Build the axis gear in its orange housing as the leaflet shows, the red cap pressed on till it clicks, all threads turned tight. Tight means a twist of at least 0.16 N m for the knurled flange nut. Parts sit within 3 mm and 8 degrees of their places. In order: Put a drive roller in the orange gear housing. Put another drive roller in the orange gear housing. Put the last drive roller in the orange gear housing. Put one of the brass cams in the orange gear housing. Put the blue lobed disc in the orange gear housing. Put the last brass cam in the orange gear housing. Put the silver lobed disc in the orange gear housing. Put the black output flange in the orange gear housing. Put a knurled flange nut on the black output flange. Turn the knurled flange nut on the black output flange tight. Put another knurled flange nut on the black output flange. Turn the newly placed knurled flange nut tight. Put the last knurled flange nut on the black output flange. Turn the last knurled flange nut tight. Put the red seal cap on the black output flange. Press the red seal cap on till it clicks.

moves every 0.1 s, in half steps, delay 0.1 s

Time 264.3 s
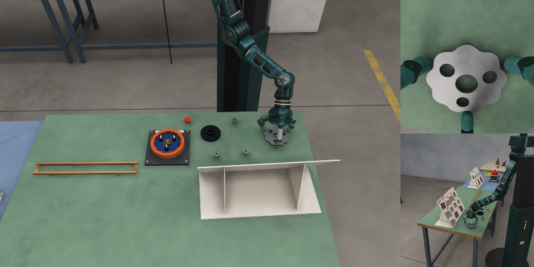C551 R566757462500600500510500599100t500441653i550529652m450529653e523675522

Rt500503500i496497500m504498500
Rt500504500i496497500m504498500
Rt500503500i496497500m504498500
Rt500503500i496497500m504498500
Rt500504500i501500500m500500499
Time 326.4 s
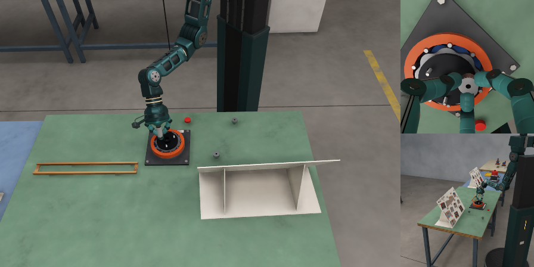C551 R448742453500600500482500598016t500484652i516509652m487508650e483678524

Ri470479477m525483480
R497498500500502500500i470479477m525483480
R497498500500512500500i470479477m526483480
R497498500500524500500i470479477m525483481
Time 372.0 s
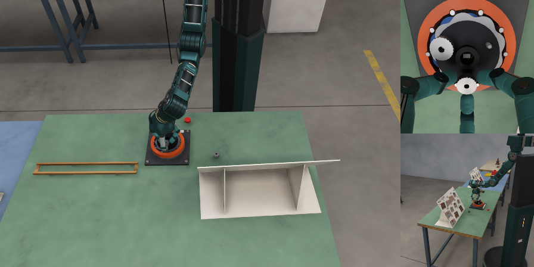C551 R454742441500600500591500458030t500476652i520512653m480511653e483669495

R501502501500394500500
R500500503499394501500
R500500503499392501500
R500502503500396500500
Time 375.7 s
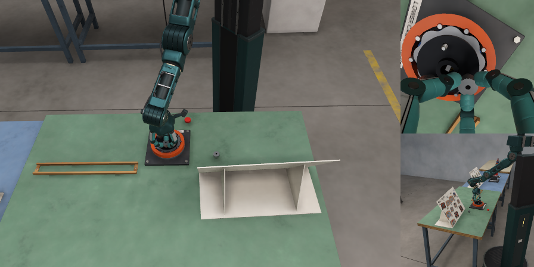C551 R454742442500600500496500400018t500483652i516509652m485508652e472652479

R503498497499456499500t500499500i501500500m499500500
R504500499499432499500t500499500i501501500
R501500499499412501500t500498500i502501500m499501500
R501500499499398501500t500498499i502501499m499501499
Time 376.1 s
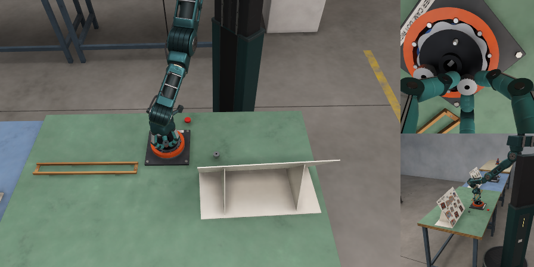C551 R454742442501600500533500406022t500481653i517510653m483510653e475657482

R500500500499392501500t500496499i504502499m496502499
R500500500500390503500t500496500i503502500
R499500501500392503500t500496500m497502500
R499500501499394501500t500499500
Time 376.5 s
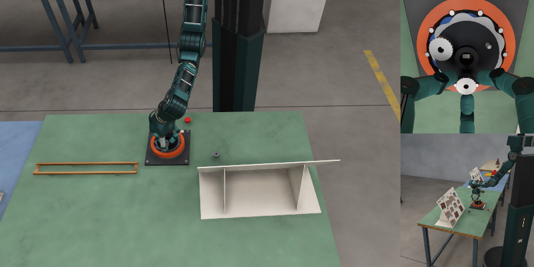C551 R454742441500600500591500459030t500476652i520512652m480511652e483669495

R500500503499394501500
R501500501499392501500t500501500
R499500501500392500500
R499500501500396500500
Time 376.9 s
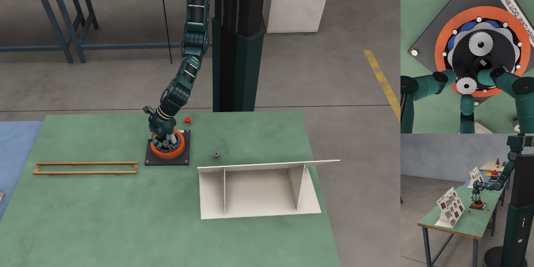C551 R454742442500600500593500537031t500476652i521512653m480512652e486676510

R497500500499414501500
R499502499497436500500
R500502500497464500500
hold
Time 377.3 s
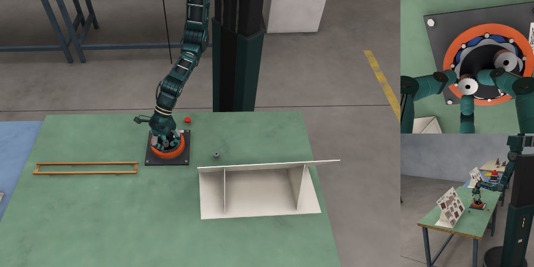C551 R454742442500600500558500582031t500476652i521512653m480512652e485679518

hold
hold
R500500500501502499500t500502500i497498500m502499500
R500500500501504499500t500504500i495497500m504498500
R500500500500506500500
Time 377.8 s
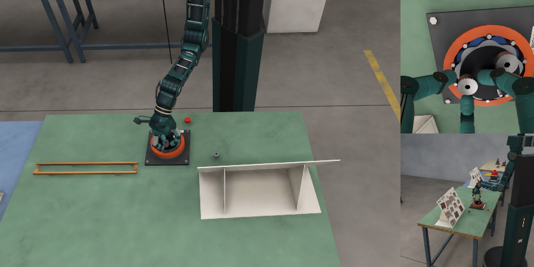C551 R454742442500600500556500583031t500476652i520512653m480512652e485679519

R500500500500508500500t500504500i495497499m504498500
R500498500500516500500t500504500i499500499m504498500
R500498500500524500500t500504500m504498500
R500500500500540500500t500501499i496498498m503498498
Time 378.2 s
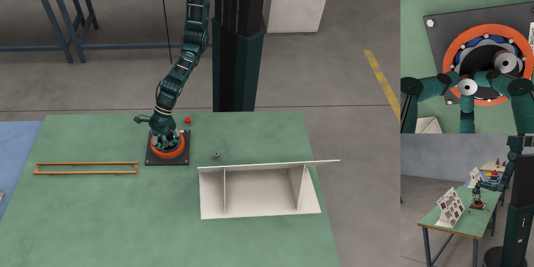C551 R454742442500600500562500578022t500481652i516509653m483510653e485679518

R500500500500560500500t500506497i489494495m508495495
R501502501500582500500t500508496i486492494m511494494
R500500500500598500500t500509496i487492494
R500500500500604500500t500510495i486492493m512493494
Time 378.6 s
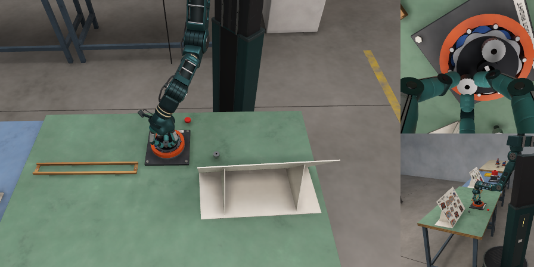C551 R454742442500600499590500544019t500481652i515509652m485509652e486678514

R501500499501606499500t500511495i485491492m514492493
R501500499501606499500t500512495m515492492
R501498499500606500500i484490491
R501498499500604500500
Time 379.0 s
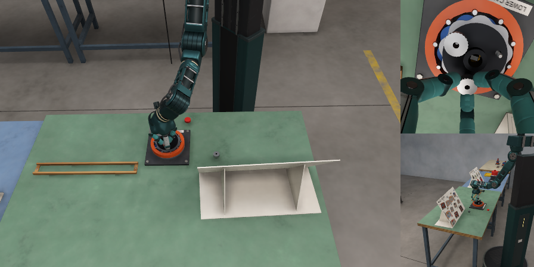C551 R454742442500600499595500468018t500482652i515509652m485509652e484671500

R501500499501604499500
R501500499500606497500
R501498499500602497500
R501498499500586497500
